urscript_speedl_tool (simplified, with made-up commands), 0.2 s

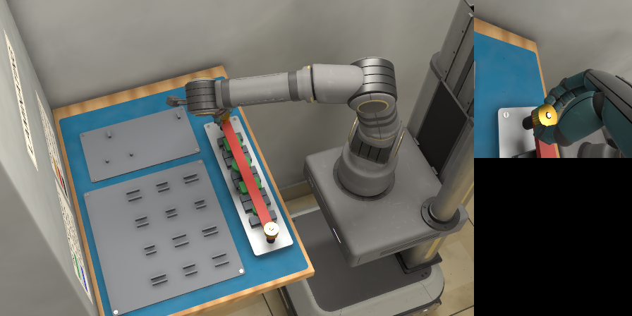R -33 1099 846, 0 100 0, 42 0 91, 28, tips 11 18 104, 20 59 105, 5 58 104. Base. Camera 1980, 0 83 55, 100 0 0

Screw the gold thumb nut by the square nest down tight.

speedl(in_tool([0.000, 0.001, 0.005, -0.03, -0.02, -2.08]), a=5)
rq_move(170)
set_thumb([0.002, -0.005, 0.000])
set_index([0.000, -0.007, 0.000])
set_middle([0.000, 0.001, -0.005])
set_base([0.000, 0.000, 0.00])
